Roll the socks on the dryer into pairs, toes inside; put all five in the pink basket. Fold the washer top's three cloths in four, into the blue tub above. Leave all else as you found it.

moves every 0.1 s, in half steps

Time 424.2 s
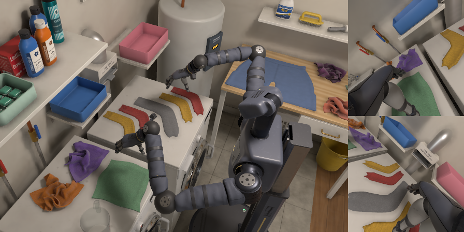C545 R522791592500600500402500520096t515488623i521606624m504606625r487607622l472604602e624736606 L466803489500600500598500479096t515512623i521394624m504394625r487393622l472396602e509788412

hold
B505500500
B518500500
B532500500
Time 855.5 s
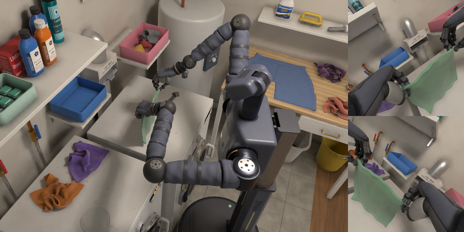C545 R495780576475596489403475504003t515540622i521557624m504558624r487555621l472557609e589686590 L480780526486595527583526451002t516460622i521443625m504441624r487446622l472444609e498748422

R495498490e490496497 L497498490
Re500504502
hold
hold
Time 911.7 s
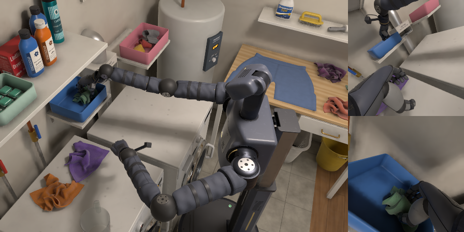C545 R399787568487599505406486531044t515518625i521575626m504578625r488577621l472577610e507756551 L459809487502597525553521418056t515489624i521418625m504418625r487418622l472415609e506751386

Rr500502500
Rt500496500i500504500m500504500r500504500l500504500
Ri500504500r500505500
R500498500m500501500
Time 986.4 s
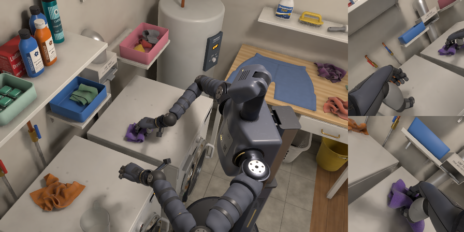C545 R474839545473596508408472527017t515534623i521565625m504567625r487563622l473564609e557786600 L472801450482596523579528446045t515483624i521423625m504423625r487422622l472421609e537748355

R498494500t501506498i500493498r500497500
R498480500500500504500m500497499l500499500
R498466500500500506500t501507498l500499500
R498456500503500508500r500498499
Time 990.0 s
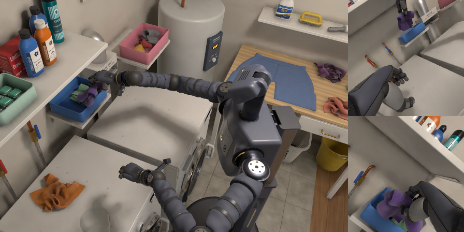C545 R417753540447583516420445522015t516536623i521565625m504566625r487561622l473563609e513767576 L472801450482596523579528446045t515483624i521423625m504423625r487422622l472421609e537748355

R409496519
R413504522500504502500
R418512526
R424520526500502502500
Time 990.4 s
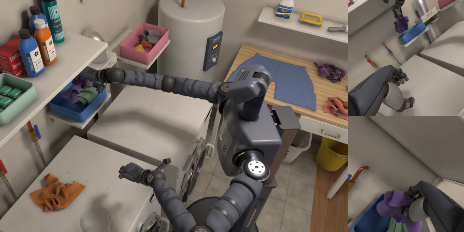C545 R398753545447583516420445524015t516536623i521565625m504566625r487561622l473563609e506763567 L472801450482596523579528446045t515483624i521423625m504423625r487422622l472421609e537748355

R430530525500502502500
R440552525500502498500
R451566522498500496500
R473546514498500498500
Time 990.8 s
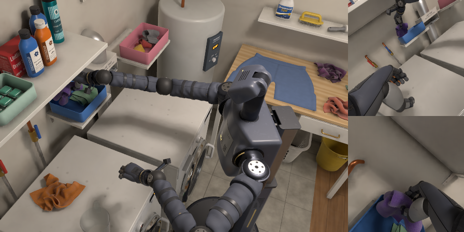C545 R384763550449585516419447525015t515536623i521565625m504566625r487561622l473563609e502761558 L472801450482596523579528446045t515483624i521423625m504423625r487422622l472421609e537748355

R492518507
hold
hold
hold
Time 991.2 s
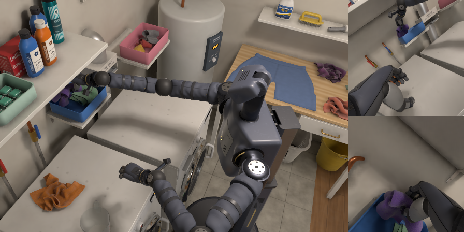C545 R383765550449585516419447525015t515536623i521565625m504566625r487561622l473563609e502761558 L472801450482596523579528446045t515483624i521423625m504423625r487422622l472421609e537748355

hold
hold
hold
hold
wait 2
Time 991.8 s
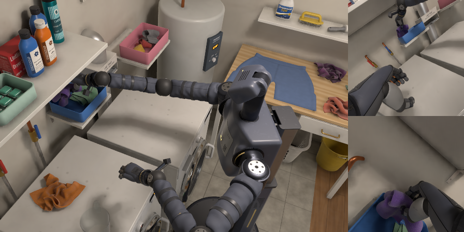C545 R383765550449585516419447525015t515536623i521565625m504566625r487561622l473563609e502761558 L472801450482596523579528446045t515483624i521423625m504423625r487422622l472421609e537748355

hold
R496516500500500496500
R496534502497500492500
R502540498495500488500
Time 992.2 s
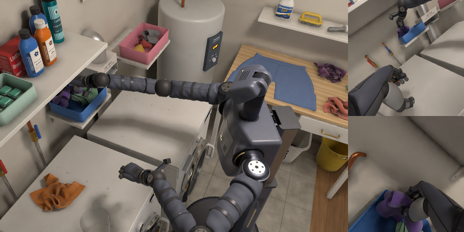C545 R383770551453587515417451526015t515535623i521565625m504566625r487561622l473563609e502761556 L472801450482596523579528446045t515483624i521423625m504423625r487422622l472421609e537748355

R512540493495500484500
R519536491495500480500
R525534490494500478500e500498502
R527532490492500477500m500499500
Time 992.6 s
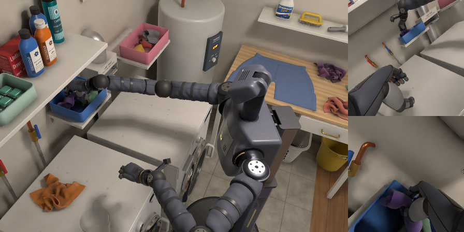C545 R388779548467594511410465527015t515535623i521564625m504565625r487561622l473563609e502762556 L472801450482596523579528446045t515483624i521423625m504423625r487422622l472421609e537748355

R525530490492500475500
R523528488492500477500
R521524490492500479500l500499500
R514514495
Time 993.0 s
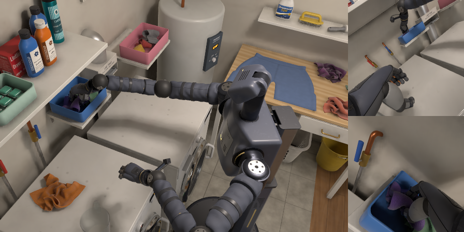C545 R393785546483598505406482529015t515535623i521564625m504565625r487561622l473562609e501761554 L472802450482596523579528446045t515483624i521423625m504423625r487422622l472421609e537748355

R506502498500500496500m500499500
hold
hold
Ri500494499
R500500500500500498500
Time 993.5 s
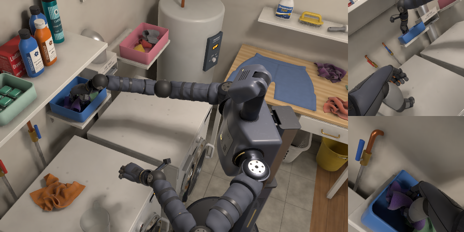C545 R393785546483598506406482529014t515535623i521563625m504565625r487561622l473562609e501761554 L472801450482596523579528446045t515483624i521423625m504423625r487422622l472421609e537748355

R502502498498500494500
R506504498497500492500i499495499l500501500
R506504498497500492500t500500499i499499500m500502500r500503500l500504500
R506502498497500490500t500491501i500506500m500506500r500509500l500510500
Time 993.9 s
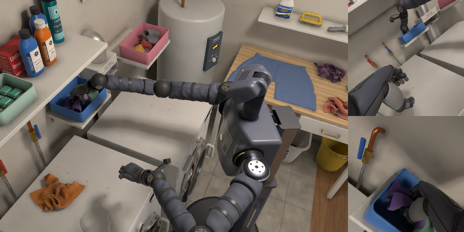C545 R394786546488599504405488529015t515534623i521563625m504565625r487562622l473563609e500759552 L472801450482596523579528446045t515483624i521423625m504423625r487422622l472421609e537748355

R506500498495500488500t500488501i500509500m500507500r500510500l500510500
R504498498495500490500t500489501r500508500l500508500
R504498498497500490500t500491500i500507500m500505500r500507500l500507500
R506498500497500490500t500494500i500505500m500505500r500506500l500506500
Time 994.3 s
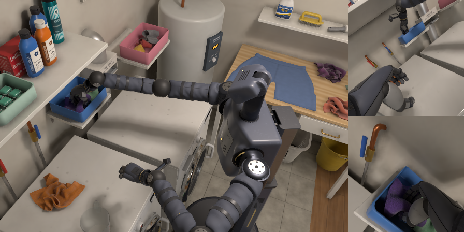C545 R396786545497600501404496529037t515521624i521573625m504572625r487573622l473574609e499755549 L472801450482596523579528446045t515483624i521423625m504423625r487422622l472421609e537748355

R504498500497500492500t500495500i500505500m500505500r500505500l500506500
R502498500
R502498498500500498500
hold
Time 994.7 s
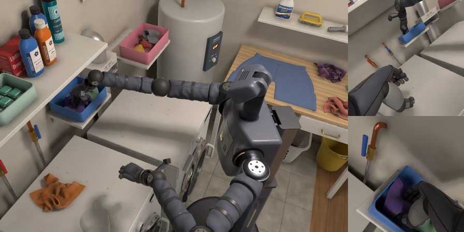C545 R397785545501600500404501529046t515516624i521577625m504577625r487577622l473580609e498752547 L472801450482596523579528446045t515483624i521423625m504423625r487422622l472421609e537748355

R500500500
hold
hold
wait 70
R502488500500500502500m500501500r500501500
